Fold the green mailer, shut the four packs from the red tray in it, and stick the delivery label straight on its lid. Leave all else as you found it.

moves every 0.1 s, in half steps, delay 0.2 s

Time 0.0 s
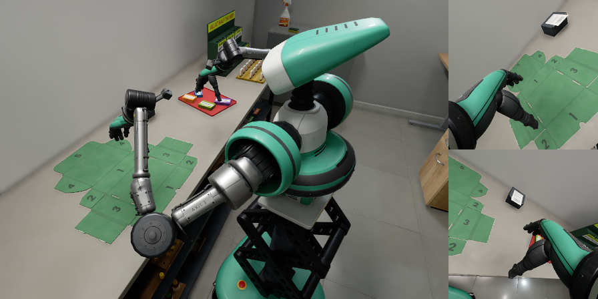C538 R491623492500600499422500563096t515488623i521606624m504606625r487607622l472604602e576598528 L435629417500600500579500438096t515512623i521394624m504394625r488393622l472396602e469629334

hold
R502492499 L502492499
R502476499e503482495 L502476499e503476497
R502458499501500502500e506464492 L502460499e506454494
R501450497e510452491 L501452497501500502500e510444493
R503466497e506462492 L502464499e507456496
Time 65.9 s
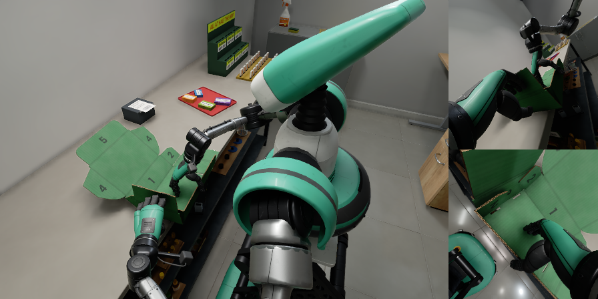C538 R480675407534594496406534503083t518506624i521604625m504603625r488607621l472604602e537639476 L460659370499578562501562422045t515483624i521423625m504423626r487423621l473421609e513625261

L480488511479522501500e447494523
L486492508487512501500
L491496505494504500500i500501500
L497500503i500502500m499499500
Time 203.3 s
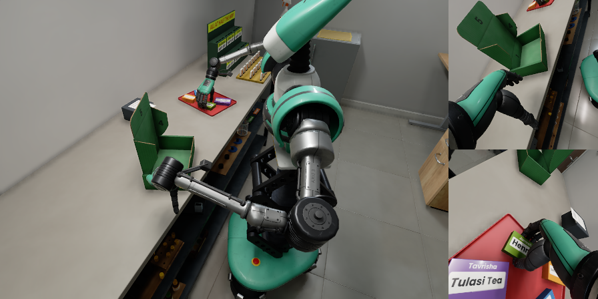C538 R485679569500600500452500412051t515512625i521578625m504578625r487577622l472574610e571598586 L467652381500600500542500409096t515512623i521394624m504394626r487393622l472396602e553615332

R500444500500502500500
R499416498e525492500
R497400480498502501500
R493402451498506501500
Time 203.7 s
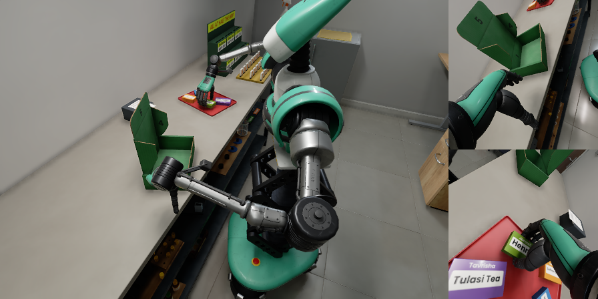C538 R485672570500600500451500413051t515512625i521578625m504578625r487577622l472574610e574596586 L467652381500600500542500409096t515512623i521394624m504394626r487393622l472396602e553615332

R486424414499512498500
R480458378500516500500
R476482356500518500500
R476490349500520500500
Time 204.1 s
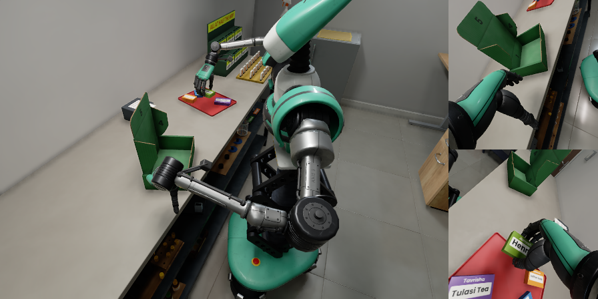C538 R484654557500600500446500416051t515512625i521578625m504578625r487577622l472574610e576595586 L467652381500600500542500409096t515512623i521394624m504394626r487393622l472396602e553615332

R476490349498522501500
R476492349498522501500
R476490349498520501500
R476490349498520501500e387540481
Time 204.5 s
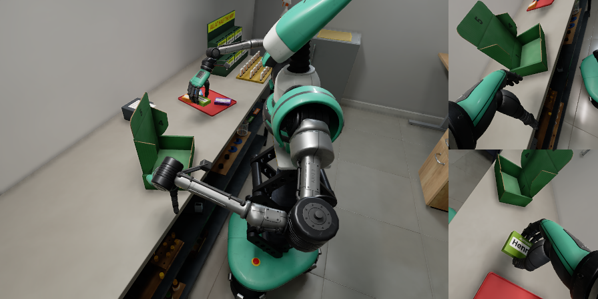C538 R479652526500600501435501424051t515512625i521578625m504578625r487577622l472574610e564599586 L467652381500600500542500409096t515512623i521394624m504394626r487393622l472396602e553615332

R477492353498524501500e375538464
R479494357498528501500e369534449
R483498362498536501500e366534429
R483502368499544503500
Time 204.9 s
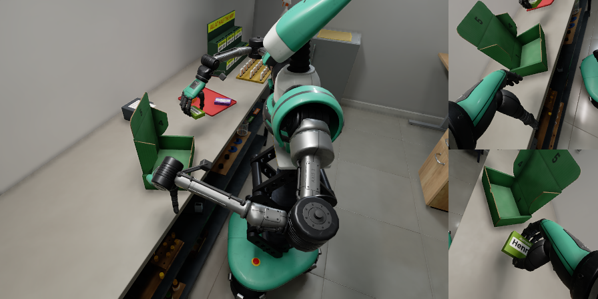C538 R475650496501600500424501435051t515512625i521578625m504578625r487577622l472574610e538607579 L467652381500600500542500409096t515512623i521394624m504394626r487393622l472396602e553615332

R484504372499548503500
R487506373500550500500
R487506373500552500500e395516355
R485506374500552500500e413498346
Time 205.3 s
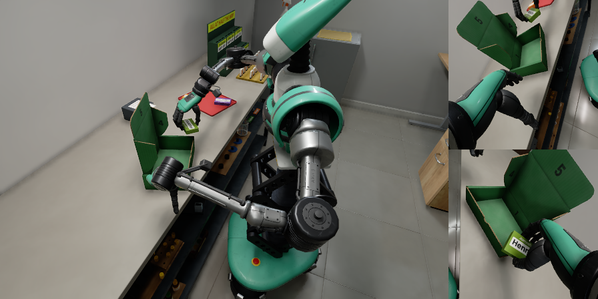C538 R471651468500600500408500461051t515512625i521578625m504578625r487577622l472574610e512614558 L467652381500600500542500409096t515512623i521394624m504394626r487393622l472396602e553615332

R477510383500544500500e437492353
R461514397501534502500e461496372
R447522421501520502500
R436522444498510501500
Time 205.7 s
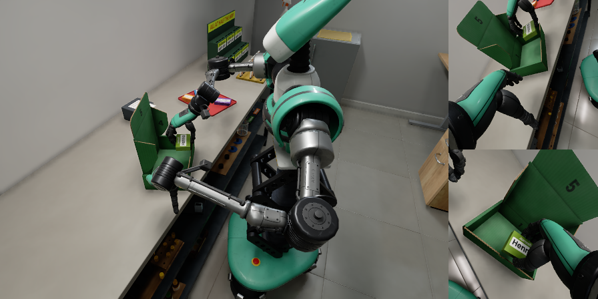C538 R467652443501600500400501493051t515512625i521578625m504578625r487577622l472574610e499614528 L467652381500600500542500409096t515512623i521394624m504394626r487393622l472396602e553615332

R446520466
R472512487
hold
R501500502
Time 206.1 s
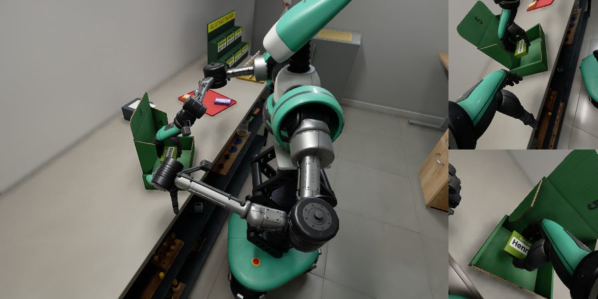C538 R456656432501600500400501500051t515512625i521578625m504578625r487577622l472574610e497614517 L467652381500600500542500409096t515512623i521394624m504394626r487393622l472396602e553615332

hold
R494520500
R483556500
R483586500500498500500e507530495
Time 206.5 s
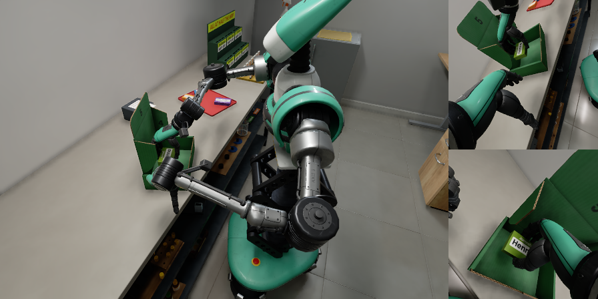C538 R456657432500600500400500500051t515512625i521578625m504578625r487577622l472574610e497615517 L467652381500600500542500409096t515512623i521394624m504394626r487393622l472396602e553615332

R489594500e509532495
R496576501
R500546500
R503524501
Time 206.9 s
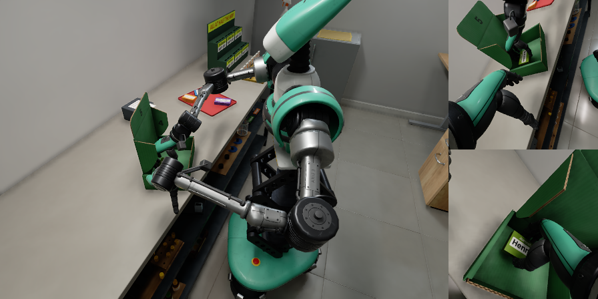C538 R453674432500600500400500499051t515512625i521578625m504578625r487577622l472574610e499622516 L467652381500600500542500409096t515512623i521394624m504394626r487393622l472396602e553615332

R500514500
R501512502
R500506500
Rt501508499i500497500
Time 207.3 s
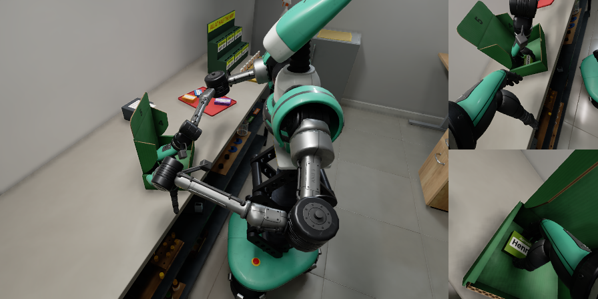C538 R453679432500600500400500499051t515512625i521578625m504578625r487577622l472574610e500623516 L467652381500600500542500409096t515512623i521394624m504394626r487393622l472396602e553615332

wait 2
Rt500504500i500498500m500499500
R501500502t500500501i500499500m500499500r500499500
Rt500499500i500501500m500501500r500501500l500501500
Rt500499500i500502500m500502500r500502500l500502500
R500496500t500498500i500503500m500503500r500503500l500503500
R500490500t500497500i500503500m500503500r500504500l500504500
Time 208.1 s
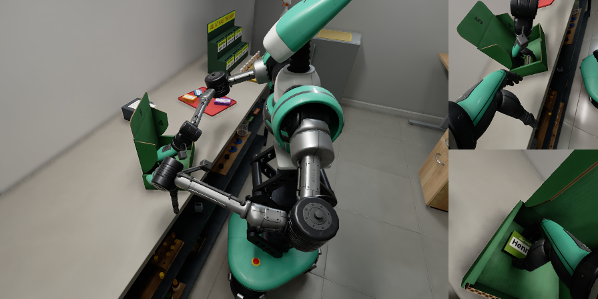C538 R453679432500600500400500499054t516511625i521579626m504579626r487578622l472575610e500624516 L467652381500600500542500409096t515512623i521394624m504394626r487393622l472396602e553615332

R502474499t500493500i500509500m500509500r500511500l500513500
R504460499t500492500i500510500m500511500r500512500l501513499
R504450501t500494500
R508444499t500498500l500505498
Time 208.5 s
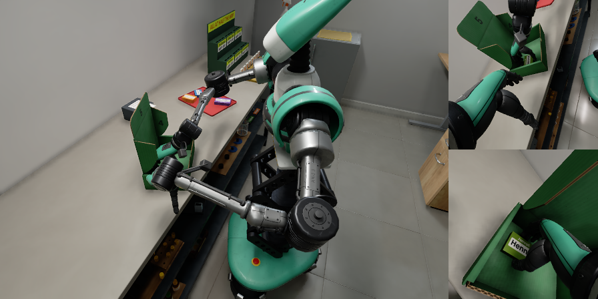C538 R453675432500600500400500499068t515504625i521588626m504587626r487588622l472588610e499622517 L467652381500600500542500409096t515512623i521394624m504394626r487393622l472396602e553615332

R523424500e489466506
R544408499e489460506
R566412506e492466513
R581430520502498499500
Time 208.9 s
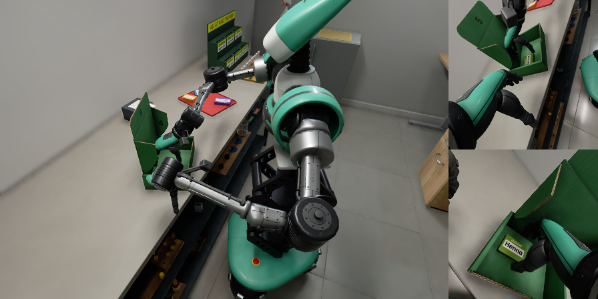C538 R458660432500600500400500499074t515502625i521591626m504592626r487592622l473590609e498616518 L467652381500600500542500409096t515512623i521394624m504394626r487393622l472396602e553615332

R575456556502486499500
R560478591501472497500
R533494624499460498500e547496655
R514500640499452498500e574490673
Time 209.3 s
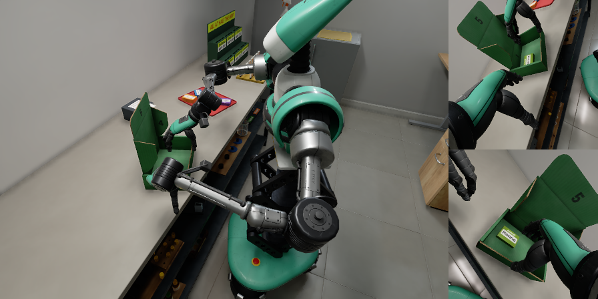C538 R472650442499600500401499490074t515502625i521591626m504592626r487592622l473590609e499614531 L467652381500600501542501409096t515512623i521394624m504394626r487393622l472396602e553615332

R501498646502448499500e601486672
R501500646502448499500e625484655
R505500645501450497500e639474633
R510502643499452498500e644466608
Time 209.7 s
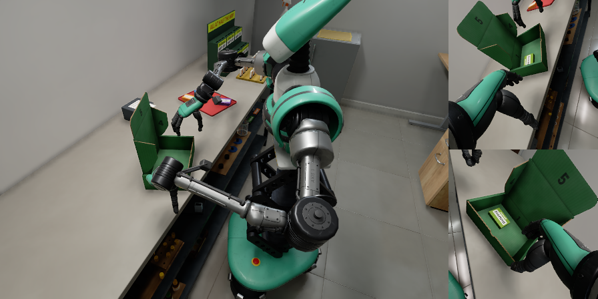C538 R474650471500600500410500456074t515502625i521591626m504592626r487592622l473590609e518611565 L467652381500600500542500409096t515512623i521394624m504394626r487393622l472396602e553615332

R522506641500458500500
R532510639500464500500
R543512638502468499500
R548512636502470499500
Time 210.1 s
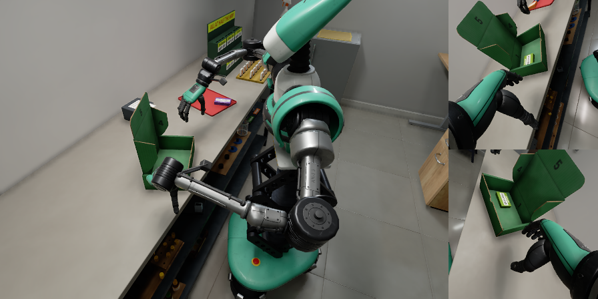C538 R478651500500600500428500431074t515502625i521591626m504592626r487592622l473590609e549604584 L467652381500600500542500409096t515512623i521394624m504394626r487393622l472396602e553615332

R550514635501470497500
R548514636501470497500
R548516636501470497500
R550516635501470497500e567486491
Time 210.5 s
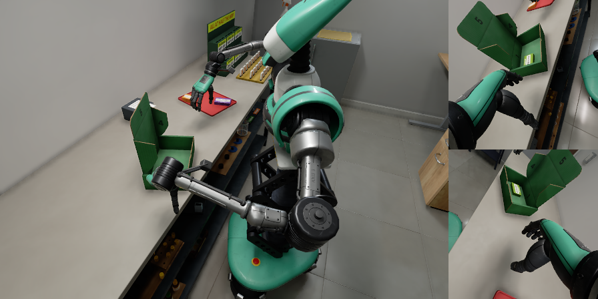C538 R488653528499600500444499417074t515502625i521591626m504592626r487592622l473590609e574595586 L467652381500600500542500409096t515512623i521394624m504394626r487393622l472396602e553615332

R552516634501470497500
R552514634501468497500
R552516634501468497500
R549514631501470497500
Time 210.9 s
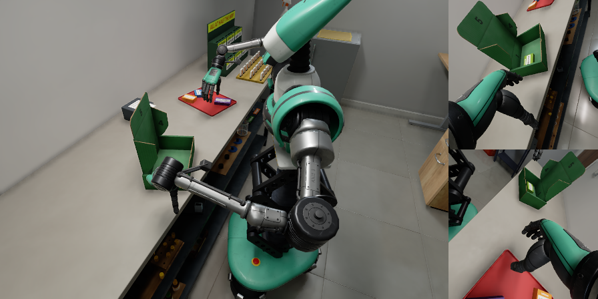C538 R497656555499600500463499407074t515502625i521591626m504592626r487592622l473590609e586592584 L467652381500600500542500409096t515512623i521394624m504394626r487393622l472396602e553615332

R544514618501474496500
R537512597501478496500
R523508558501486496500
hold
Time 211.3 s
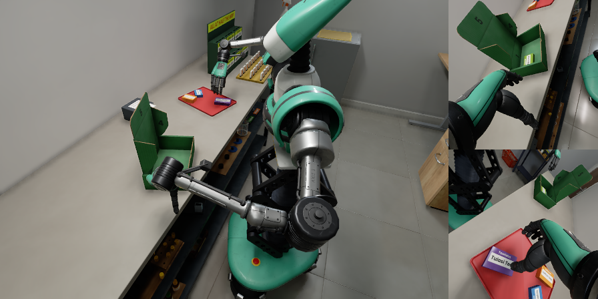C538 R506658580499600499480499402074t515502625i521591626m504592626r487592622l473590609e586592584 L467652381500600500542500409096t515512623i521394624m504394626r487393622l472396602e553615332

hold
hold
R501536497502500499500
R501570496
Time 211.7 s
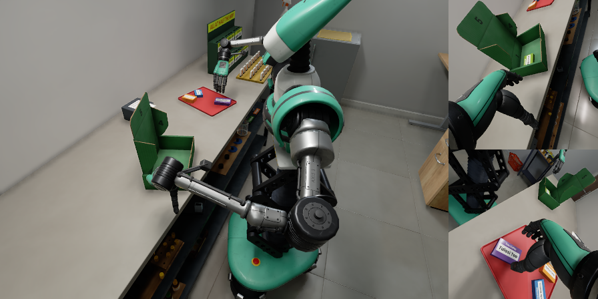C538 R507659582500600499482499402074t515502625i521591626m504592626r487592622l473590609e585593584 L467652381500600500542500409096t515512623i521394624m504394626r487393622l472396602e553615332

R501582497
R500570500
R500550500
R500530500
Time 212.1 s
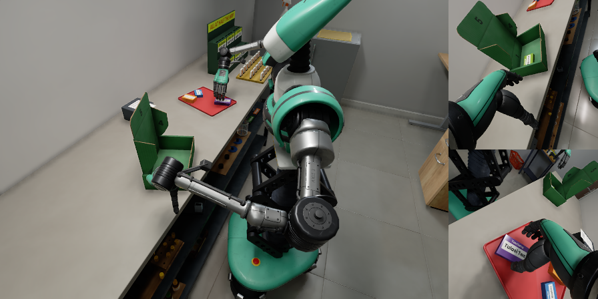C538 R507673582500600500482500402074t515502625i521591626m504592626r487592622l473590609e582594585 L467652381500600500542500409096t515512623i521394624m504394626r487393622l472396602e553615332

R499520498
R500518500
R500512500
hold
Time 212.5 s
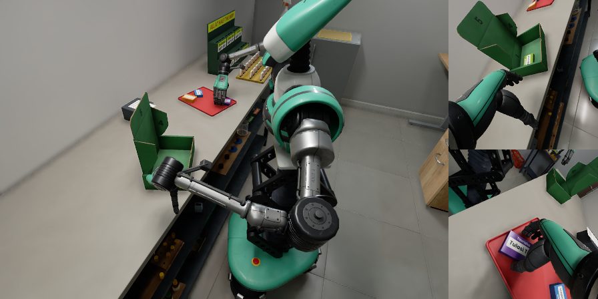C538 R507679582500600500482500402074t515502625i521591626m504592626r487592622l473590609e580595586 L467652381500600500542500409096t515512623i521394624m504394626r487393622l472396602e553615332

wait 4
R500498500
hold
hold
hold
Rt500503500i500496500m500495500r500496500l500496500
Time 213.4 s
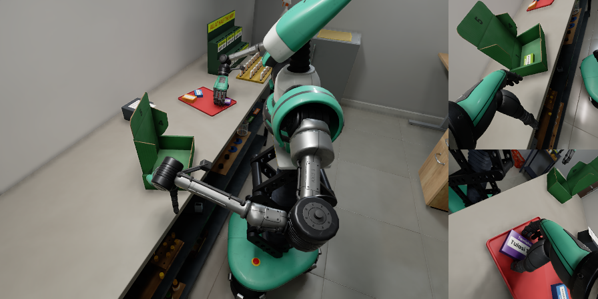C538 R507679582500600500482500402074t515502625i521591626m504592626r487592622l473590609e580595586 L467652381500600500542500409096t515512623i521394624m504394626r487393622l472396602e553615332

Rl500496500
Rt500503500i500496500m500495500
Rt499503500i500496500m500495500r500496500l499501499
Rt499503500i500496500m500495500r500496500l499503498
Rt500503500i500496500m500495500r500496500
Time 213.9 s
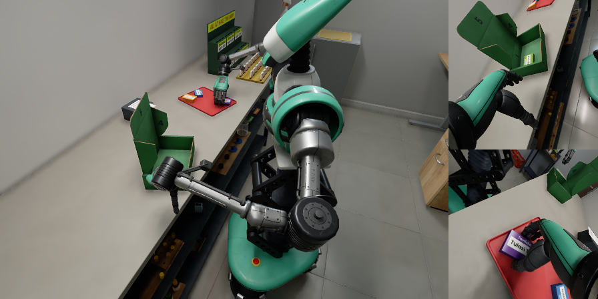C538 R507679582500600500482500402066t515506625i521586626m504586626r487588622l474583611e580595586 L467652381500600500542500409096t515512623i521394624m504394626r487393622l472396602e553615332

Rt500503500i500496500m500495500r500495500l499508498
Rt500503500i500495500m500495500r500495500
Rt500503500i500495500m500495500r500495500
Rt500504500i500495500m500495500r500495500
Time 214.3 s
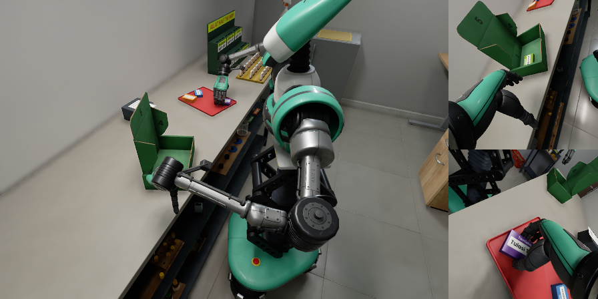C538 R507679582500600500482500402056t515509625i521581626m504579626r487582622l473588610e580595586 L467652381500600500542500409096t515512623i521394624m504394626r487393622l472396602e553615332

Rt500499500i500495500m500500499r500495500
Rt500500499i500499500m500499500r500493499
Rt500505499i500498499m500498499
Rt500510500r500499500
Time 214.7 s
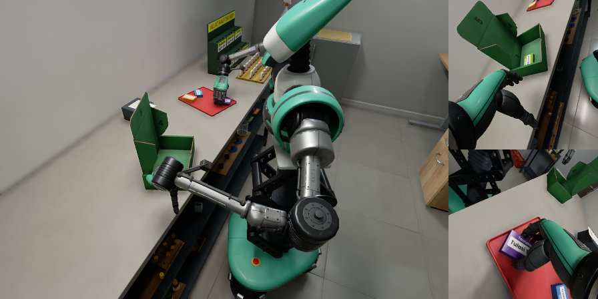C538 R507679582500600500482500402055t515507625i521577626m504578625r487576622l473590609e580595586 L467652381500600500542500409096t515512623i521394624m504394626r487393622l472396602e553615332

Rt500509500i500497499r500499500
Ri500496500m500497500
Ri500495500r501497499
hold
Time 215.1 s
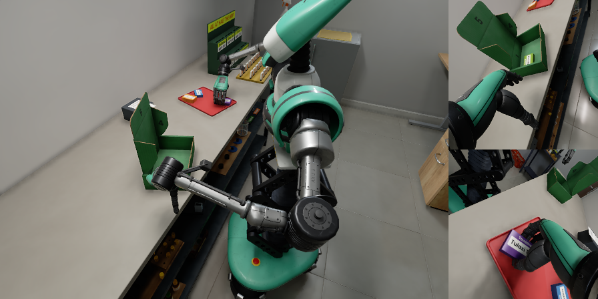C538 R507679582500600500482500402053t516509624i521577625m504577625r487576622l473590609e580595586 L467652381500600500542500409096t515512623i521394624m504394626r487393622l472396602e553615332

hold
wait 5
R500488500
R500470500
R500444500
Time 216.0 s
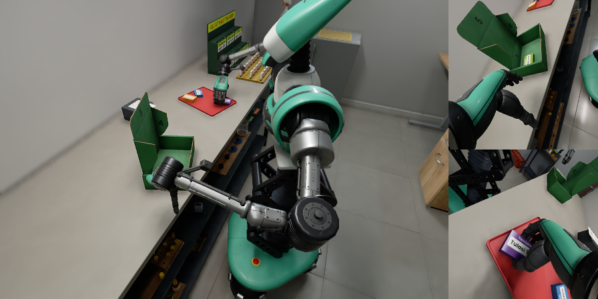C538 R507679582500600500482500402052t516509624i521576625m504576625r488575621l473590609e580595586 L467652381500600500542500409096t515512623i521394624m504394626r487393622l472396602e553615332

R500416500
R494402483500502500500
R483402453500510500500e527492493
R470426415500518500500t499508500r500499500e520498495
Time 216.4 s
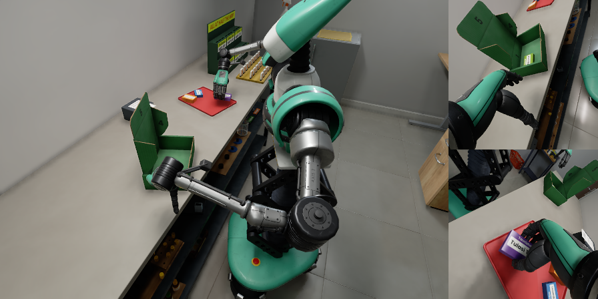C538 R507666582500600500482500402052t516509624i521576625m504576625r488575621l473590609e585592585 L467652381500600500542500409096t515512623i521394624m504394626r487393622l472396602e553615332

R457460384500526500500e504500499
R450482365498530501500e492502503
R447494357498532501500
R447494356498532501500
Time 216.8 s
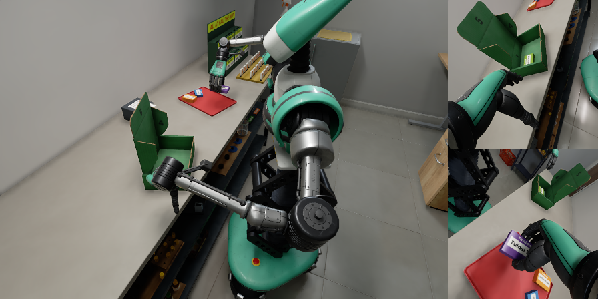C538 R500653563500600501469501405052t515509624i521576625m504576625r488575622l473590609e586592584 L467652381500600500542500409096t515512623i521394624m504394626r487393622l472396602e553615332

R447496356498532501500
R447494356498532501500
R447494356498530501500
R446494354499530503500
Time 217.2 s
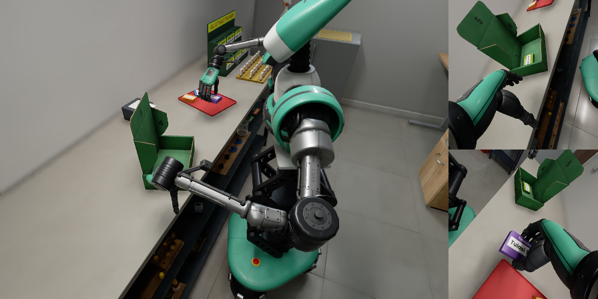C538 R490652533501600501448501415052t515509624i521576625m504576625r488575622l473590609e575595586 L467652381500600500542500409096t515512623i521394624m504394626r487393622l472396602e553615332

R446494354499532503500
R449494357499536503500e357544468
R453496362499544503500e355542450
R460500376499552503500e362538434
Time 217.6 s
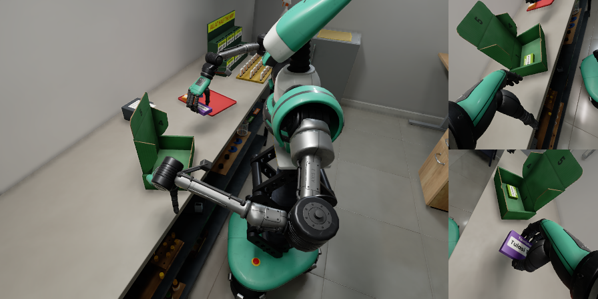C538 R479651504501600501430501428052t515509624i521576625m504576625r488575622l473590609e548604583 L467652381500600500542500409096t515512623i521394624m504394626r487393622l472396602e553615332

R471504394499558503500
R479506410499562503500
R481506418499562503500
R474512420501558502500
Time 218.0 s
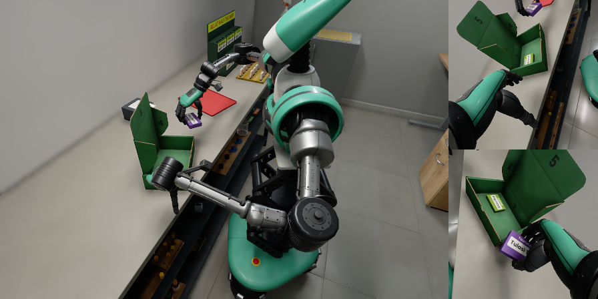C538 R472651480501600500409501459052t515509624i521576625m504576625r488575622l473590609e522611569 L467652381500600500542500409096t515512623i521394624m504394626r487393622l472396602e553615332

R459520419502550499500
R442524427500536500500e439512399
R435526442500518500500
R447520466
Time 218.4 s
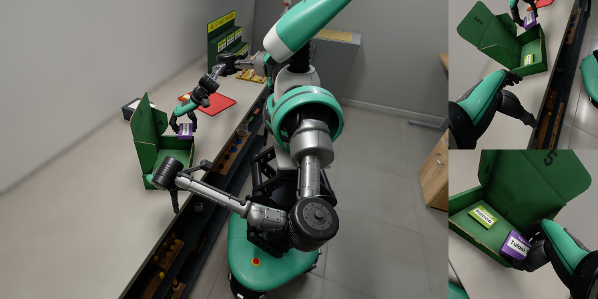C538 R465653464501600500400501496052t515509624i521576625m504576625r488575622l473590609e506616547 L467652381500600500542500409096t515512623i521394624m504394626r487393622l472396602e553615332

R474510486
hold
R500500500
R500500500501500502500
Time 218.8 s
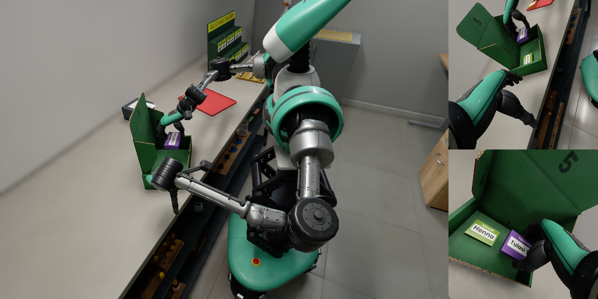C538 R457656457501600500400501501052t515509624i521576625m504576625r488575622l473590609e503616541 L467652381500600500542500409096t515512623i521394624m504394626r487393622l472396602e553615332

hold
hold
R488522502500496500500
R478546504500494500500
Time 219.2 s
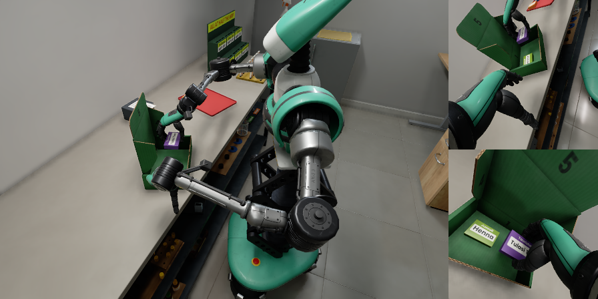C538 R457656457500600500400500501052t515509624i521576625m504576625r488575622l473590609e503616541 L467652381500600500542500409096t515512623i521394624m504394626r487393622l472396602e553615332

R478564504500494500500
R484568502500494500500
R492566501e508520499
R498558501e506516498
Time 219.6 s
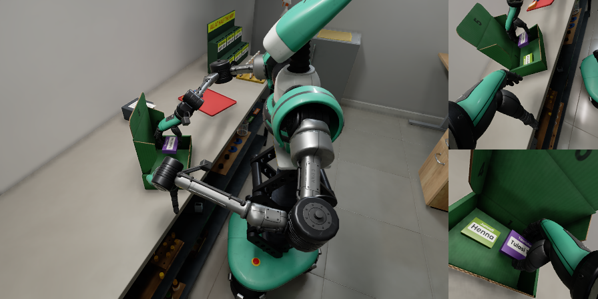C538 R453666458500600500400500497052t515509624i521576625m504576625r488575622l473590609e505621541 L467652381500600500542500409096t515512623i521394624m504394626r487393622l472396602e553615332

R500540500
R501528502
R500516500
R500514500
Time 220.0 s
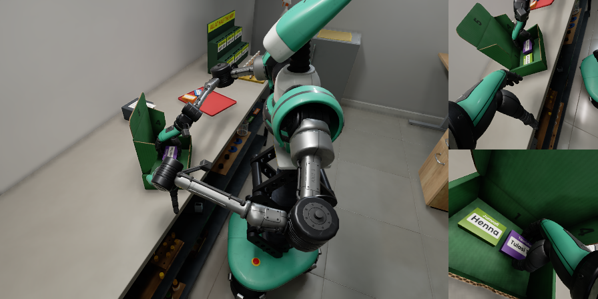C538 R452677458500600500400500496052t515509624i521576625m504576625r488575622l473590609e506624540 L467652381500600500542500409096t515512623i521394624m504394626r487393622l472396602e553615332

R500508500
hold
hold
R502502499
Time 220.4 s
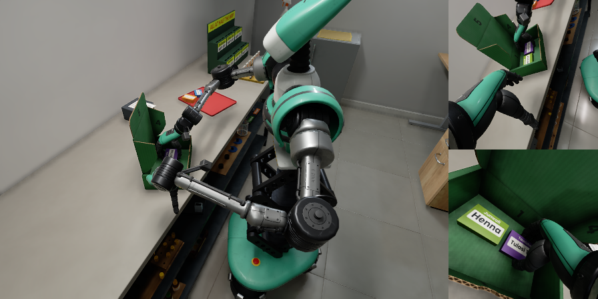C538 R452679458500600500400500496052t515509624i521576625m504576625r488575622l473590609e506625540 L467652381500600500542500409096t515512623i521394624m504394626r487393622l472396602e553615332

R500504500
hold
hold
Rt500506500i500498500r499499500
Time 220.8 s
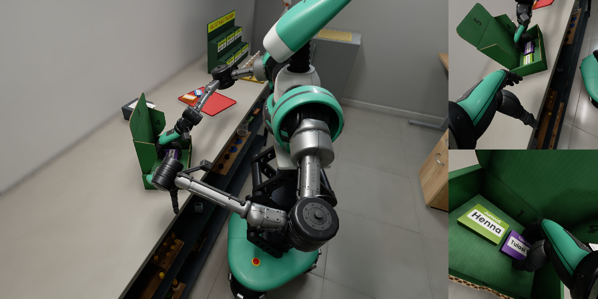C538 R452680458500600500400500496052t515509624i521576625m504576625r488575622l473590609e506625540 L467652381500600500542500409096t515512623i521394624m504394626r487393622l472396602e553615332

Rt500502500i500499500m500499500r500499500
Rt500499500i500501500m500501500r500501500
Rt500499500i500501500m500502500r501502500l500501499
Rt500498500i500502500m500502500r500503500l500502499
Rt500498500i500503500m500503500r500503500l500503499
Rt500495500i500507500m500507500r500507500l499507498
Rt500497500i500509500m500509500r500510500
